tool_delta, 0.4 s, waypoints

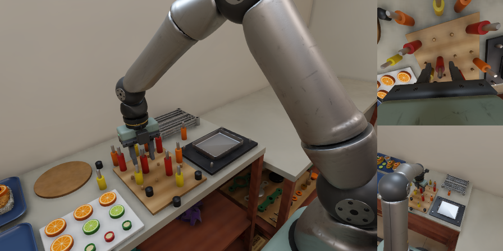R -162 409 560, 0 100 0, 86 0 51, 44. Base. Camera 471, -3 47 88, 100 5 0

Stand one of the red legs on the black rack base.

R500500502500500501500 B500500500
